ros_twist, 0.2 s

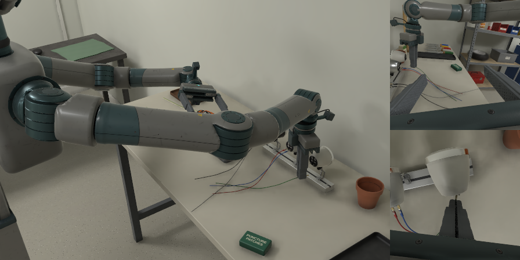R 739 -461 67, 0 0 -100, -45 -89 0, 2. L 639 -127 200, -34 -93 -14, -91 29 30, 128. Camera -169 -1181 912, 50 71 -50, 79 -61 -7

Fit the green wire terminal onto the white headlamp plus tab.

right_twist: {linear: {x: -0.016, y: 0.001, z: 0.074}, angular: {x: 0.01, y: 0.03, z: 0.63}}
right_gripper: {position: 0.000}
left_twist: {linear: {x: 0.000, y: 0.000, z: 0.000}, angular: {x: 0.00, y: 0.00, z: 0.00}}
left_gripper: {position: 0.128}
